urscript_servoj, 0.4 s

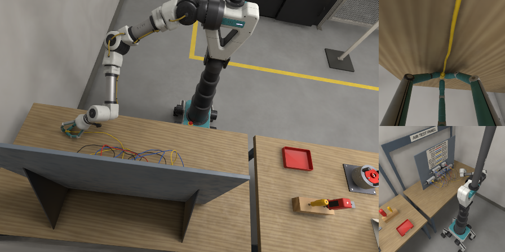R joints 15 60 -42 75 12 -68 47, 471 -768 814, 13 -72 -68, 93 -14 33, 12, tips 0 -10 199, 7 9 198, -13 8 199. Torso joints 465. Base. Camera 907 -191 1964, -45 7 -89, -10 99 13
servoj([0.2539, 1.0493, -0.7377, 1.3121, 0.2180, -1.1849, 0.8214])
rq_move(237)
set_thumb([0.000, -0.010, 0.199])
set_index([0.007, 0.009, 0.198])
set_middle([-0.013, 0.008, 0.199])
set_torso([0.465])
set_base([0.000, 0.000, 0.0000])

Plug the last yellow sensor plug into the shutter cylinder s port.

servoj([0.2553, 1.0467, -0.7384, 1.3068, 0.2191, -1.1810, 0.8209])
rq_move(255)
set_thumb([0.000, -0.003, 0.197])
set_index([0.001, -0.005, 0.194])
set_middle([-0.013, 0.008, 0.200])
